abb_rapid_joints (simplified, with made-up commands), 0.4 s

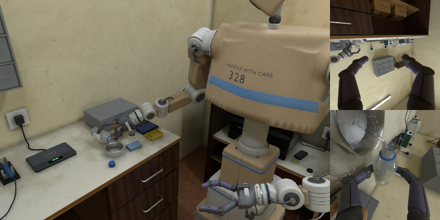R joints -21 13 19 103 5 -20 5, 393 -538 843, 83 -42 -36, 43 8 90, 42, tips 0 -31 145, 0 28 146. L joints 4 24 -34 99 -24 -2 -74, 392 31 870, 53 -81 -24, 84 54 5, 80, tips 0 49 146, 0 -48 146. Torso joints 533. Camera 864 320 1431, -64 -63 -44, -70 72 0
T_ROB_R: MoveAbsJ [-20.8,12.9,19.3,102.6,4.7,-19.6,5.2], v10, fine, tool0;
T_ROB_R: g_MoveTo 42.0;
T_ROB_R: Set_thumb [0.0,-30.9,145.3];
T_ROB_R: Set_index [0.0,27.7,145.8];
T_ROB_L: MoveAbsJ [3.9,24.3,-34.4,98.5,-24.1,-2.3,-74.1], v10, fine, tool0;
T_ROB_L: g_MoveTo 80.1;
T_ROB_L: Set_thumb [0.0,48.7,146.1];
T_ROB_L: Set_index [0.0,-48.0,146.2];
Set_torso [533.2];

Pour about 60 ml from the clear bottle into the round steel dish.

T_ROB_R: MoveAbsJ [-20.8,12.1,18.3,102.3,7.2,-17.9,1.4], v10, fine, tool0;
T_ROB_R: g_MoveTo 27.5;
T_ROB_R: Set_thumb [0.0,-3.3,135.3];
T_ROB_R: Set_index [0.0,-12.2,127.9];
T_ROB_L: g_MoveTo 80.2;
T_ROB_L: Set_thumb [0.0,48.6,146.2];
T_ROB_L: Set_index [0.0,-48.8,146.4];
